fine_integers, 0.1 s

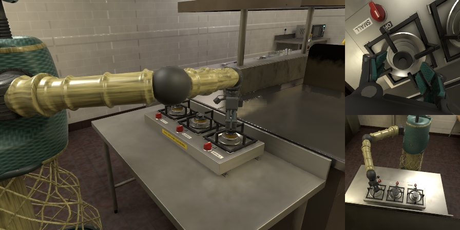R 929 -179 983, 1 -1 -100, 52 85 0, 82. Base. Camera 326 -1075 1475, 30 87 -38, 94 -33 -3
92900,-17904,98339,8436,30079,-129,8212,0,0,0

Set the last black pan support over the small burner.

92409,-17731,103408,8428,30023,-201,8760,7,0,2
